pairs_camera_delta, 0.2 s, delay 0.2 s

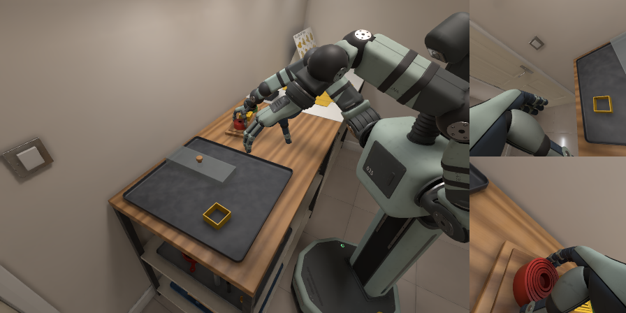R 29 -177 1244, 0 78 63, -66 -47 58, 68, tips 12 0 105, 20 81 105, 5 81 105, -8 35 47. L 78 -34 557, 1 78 63, 99 -10 11, 81, tips 13 10 103, 18 -89 104, 3 -89 105, -11 -90 102. Base. Camera 1547, 0 -78 -63

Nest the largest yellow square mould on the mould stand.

R: position x=-2 y=-23 z=-40 rotation rx=+0.0 ry=-2.7 rz=-2.2 grip=+9 thumb thumb_x=+0 thumb_y=-6 thumb_z=+0 index index_x=+0 index_y=+3 index_z=+0 middle middle_x=+0 middle_y=+4 middle_z=+0 ring ring_x=+0 ring_y=-1 ring_z=+7 | L: position x=+0 y=+0 z=+0 rotation rx=+0.1 ry=+0.0 rz=+0.0 | base forward=+0 left=+0 turn_left=+0.0
